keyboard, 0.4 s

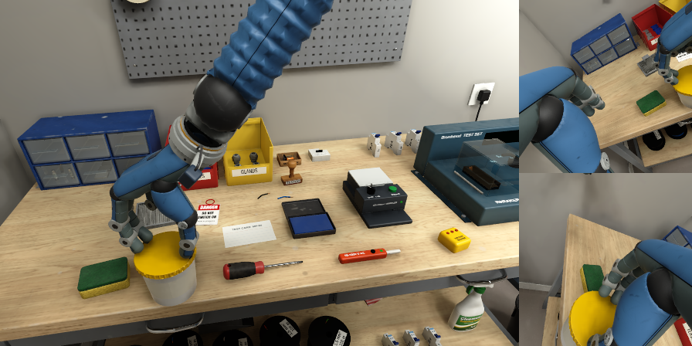R -198 430 453, 0 100 0, -96 0 29, 72, tips 27 25 198, 41 123 200, 11 123 199, -18 64 106. L -405 291 243, 0 100 0, 32 0 -95, 154, tips 26 17 196, 37 -167 198, 7 -168 200, -22 -169 194. Camera 1440, -2 53 85, 100 3 0

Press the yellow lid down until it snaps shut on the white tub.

R> d1 f12 index 1 1 0 middle 0 1 0 ring 0 0 1
